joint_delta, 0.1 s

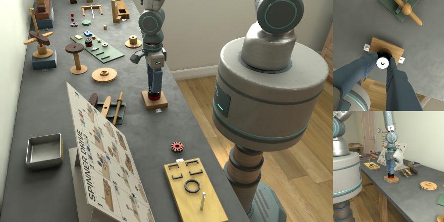R joints 18 37 135 0 8 152, 380 -116 69, -1 0 -100, 17 -99 0, 27. Torso joints 260. Base. Camera 501 797 704, -14 -76 -64, -99 17 2

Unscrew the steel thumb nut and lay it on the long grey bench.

R500501498497502458473 B500500500
